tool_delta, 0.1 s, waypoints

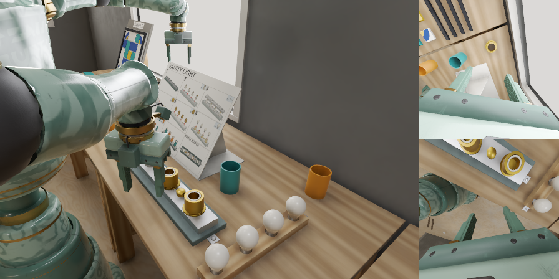R -127 349 435, 1 100 0, 97 -1 -23, 61. L -124 251 1167, 1 100 -1, 100 -1 8, 72. Base. Camera 1298, 1 48 88, 100 -2 0

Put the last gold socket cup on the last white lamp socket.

R500500500500500500500 L528501613499501497500 B500500500
